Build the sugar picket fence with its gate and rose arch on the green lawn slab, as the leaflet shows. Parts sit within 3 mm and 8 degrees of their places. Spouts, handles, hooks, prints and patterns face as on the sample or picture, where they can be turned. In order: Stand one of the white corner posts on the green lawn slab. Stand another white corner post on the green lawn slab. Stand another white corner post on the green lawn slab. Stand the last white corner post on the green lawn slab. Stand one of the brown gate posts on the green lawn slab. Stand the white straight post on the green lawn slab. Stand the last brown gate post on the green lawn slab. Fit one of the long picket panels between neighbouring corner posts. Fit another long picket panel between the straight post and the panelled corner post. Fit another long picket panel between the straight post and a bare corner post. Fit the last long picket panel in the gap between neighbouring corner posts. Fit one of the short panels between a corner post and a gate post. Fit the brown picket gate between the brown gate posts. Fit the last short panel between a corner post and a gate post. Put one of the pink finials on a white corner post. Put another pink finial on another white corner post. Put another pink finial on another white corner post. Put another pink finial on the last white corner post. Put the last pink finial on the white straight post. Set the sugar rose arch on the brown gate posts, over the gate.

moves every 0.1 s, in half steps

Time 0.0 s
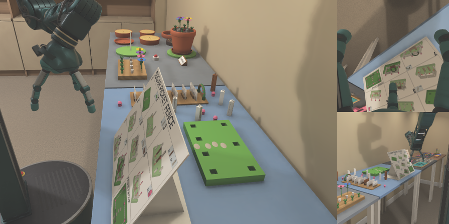C531 R435587409500600500586500551148t500416653i573542653m427542653e403542463

hold
R498500502498496502500t500506500i495497500m505497500
R496498506496492504500t500512500i490494500m510494500
R487500524492482510500t500511500i490494500m510494500
R477502547489470520500t500509500i491495500m509495500
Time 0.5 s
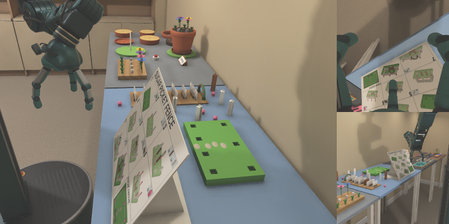C531 R433587412495600496581506559128t500427653i563536653m437536653e403545466

R466510581489454532500t500506500i491495500m509495500
R457518609489440540500t500505500i491495500m509495500
R450522633493428546500t500505500i491495500m509495500
R448522645499420550500t500507500i491495500m509495500
R448520649507416550500t500508500i491495500m510495500
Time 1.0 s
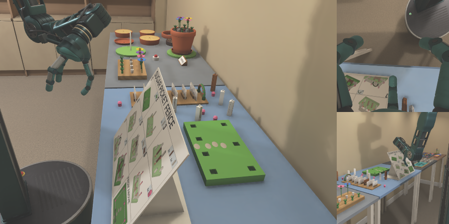C531 R421592443466591477525532591102t500437653i550529653m450529653e388561492

R448516645513416548500t500508500i490494500m510494500
R450512639517416546500t500508500i490494500m510494500
R452512633519416545500t500508500i490494500m510494500
R455512625519416545500t500508500i490494500m510494500
R457510619521416543500t500508500i489494500m511494500
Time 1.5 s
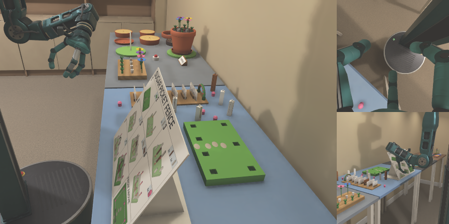C531 R409594474456580459451517585075t500448653i537521653m463521653e362566504

R457510613521416541500t500511500i495497500m505497500
R457512609521418539500t500512500i495497500m505497500
R459512609521418535500t500512500
R461512609521418529500t500503499i493496498m507496498
R461514613521420523500t500510496i484491494m516491494
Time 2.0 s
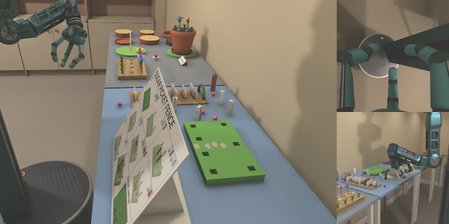C531 R398596505474576440403482519049t500463652i527516652m473515652e353565496

R455514617524426517500t500503499i498499499m502499499
R445510621530434511500t500509498i494496498m506496498
R433508622534444507500t500499502i508505503m491505503
R417502624540456503500
R405496625546466503500m493504502
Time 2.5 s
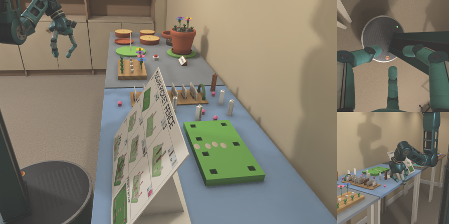C531 R382598536500589455410481461046t500468652i526515652m473515652e359565493

R401488621552478503500
R403482619558488504500
R417478602554496505500
R438482578544500505500
R461488549528502505500
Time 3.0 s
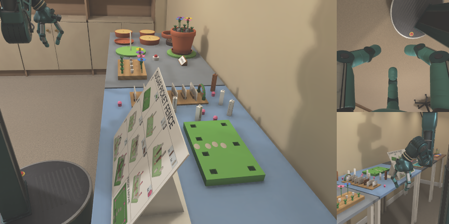C531 R362594562502600496414500449048t500467652i528516652m472516652e362566498

R481496524514502504500
R494500508
hold
hold
R500498500
R500490500e500490500
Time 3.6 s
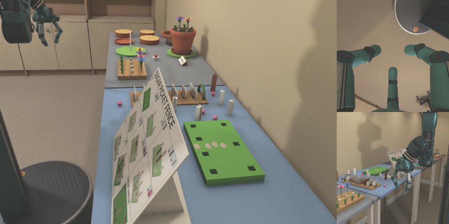C531 R360594564500600500414500449048t500467652i528516652m472516652e362566499

R500480500e500478500
R500476502e500474498
R500484500e500482498
hold
hold
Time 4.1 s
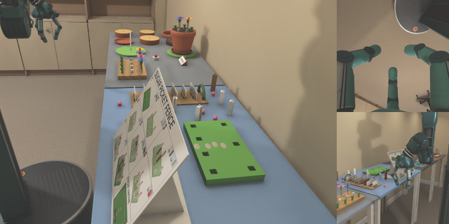C531 R360590564500600500414500450048t500467652i528516652m472516652e362561499

hold
hold
B500500499
B500500495
B500500488
B500500480
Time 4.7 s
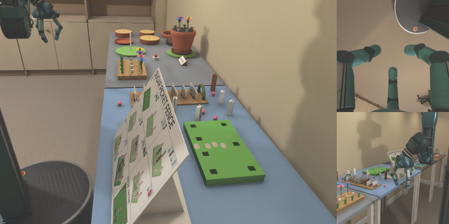C531 R362589564500600500413500451048t500467652i528516652m472516652e362561498

B500500473
B500500466
B500500458
R502500500 B500500451
B500500446
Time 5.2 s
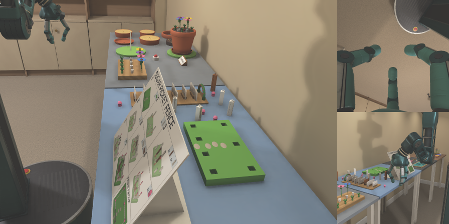C531 R372589560500600500406500465048t500467652i528516652m472516652e363561496

B500500440
B500500435
B500500430
B500500426
B500500422
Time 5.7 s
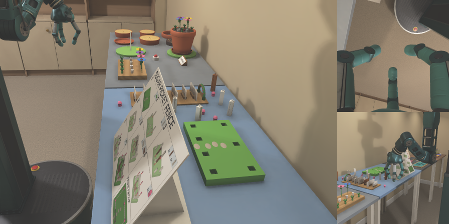C531 R387589551500600500401500489048t500467652i528516652m472516652e362561491

B500500419
B500500416
B500500414
B500500413
B500500412
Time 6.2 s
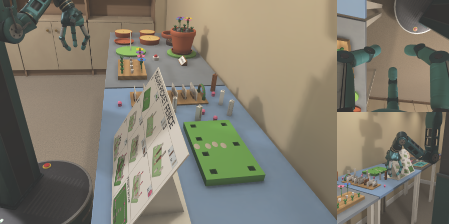C531 R401589537500600500401500517048t500467652i528516652m472516652e361561486

B500500412
B500500413
B500500415
B500500418
B500500421
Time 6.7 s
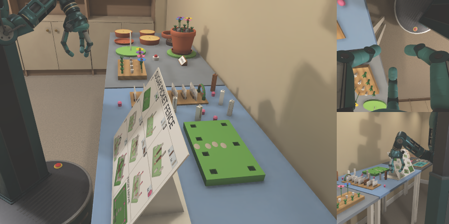C531 R412589515500600500413500549048t500467652i528516652m472516652e357561480

B500500425
B500500428
B500500433
B500500438
B500500443
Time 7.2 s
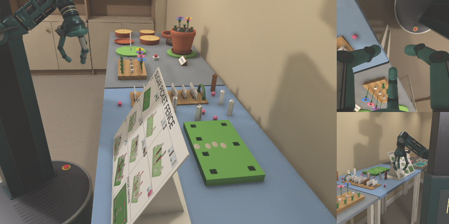C531 R415589497500600500428500569048t500467652i528516652m472516652e353561477

B500500450
B500500456
B500500463
B500500470
B500500478
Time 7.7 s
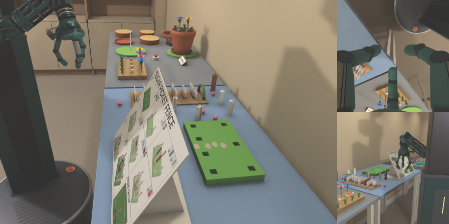C531 R415589487500600500438500579048t500467652i528516652m472516652e351561476

R500500502 B500500485
hold
B503500501
B511500510
B521500518
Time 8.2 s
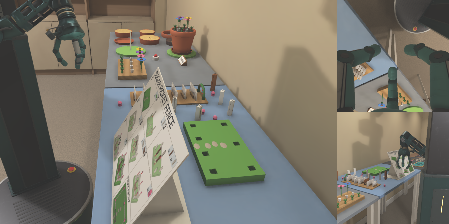C531 R415589485500600500439500579048t500467652i528516652m472516652e351561474

B531501527
B540501535
B549502542
B556502547
R502500500 B561503553
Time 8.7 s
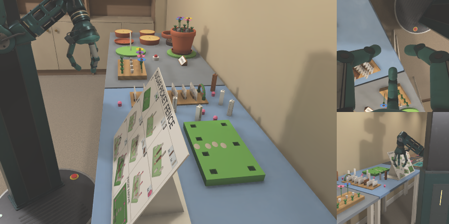C531 R433589477500600500428500569048t500467652i528516652m472516652e368561459

B566504557
B569504559
B571504558
B571504559
B570504559
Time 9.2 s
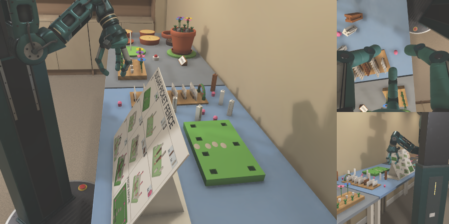C531 R460589470500600500414500552048t500467652i528516652m472516652e400561439

B566504556
B562503553
R498500503 B557503548
B550502541
B542502535
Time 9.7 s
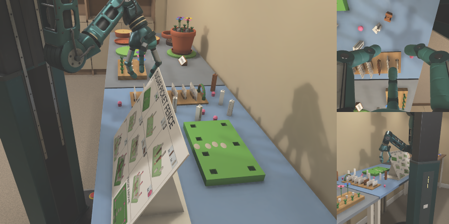C531 R481590469500600500407500537048t500467652i528516652m472516652e431561427

B534502528
B524501520
B514501509
hold
hold
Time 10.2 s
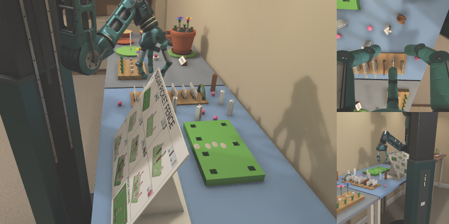C531 R490590469500600500405500531048t500467652i528516652m472516652e442561425

R497498500
hold
hold
hold
hold
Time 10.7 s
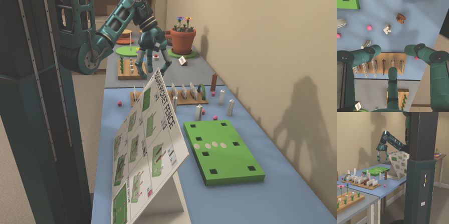C531 R490589470500600500405500531048t500467652i528516652m472516652e442561425

hold
R497500500
hold
B500500500
R503498500500498500500
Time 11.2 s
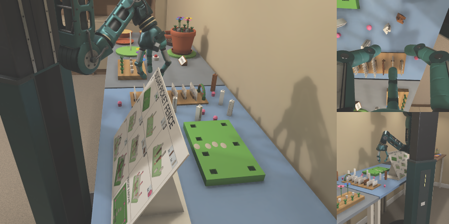C531 R489589470500600500405500531048t500467652i528516652m472516652e442561425

R503498500500496500500
R503496500500492500500
R503496497500486500500
R507502496500478500500
R510512495500472500500
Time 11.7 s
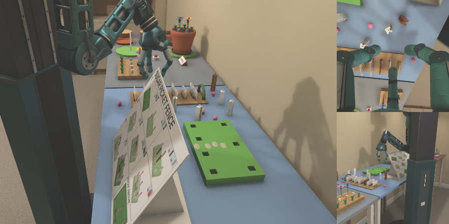C531 R491589469500600500402500518049t500467652i528516652m472516652e441561424

R513528495500466500500
R513540493500464500500
R513552493501464499500
R511560494501464499500
R510562495500468500500
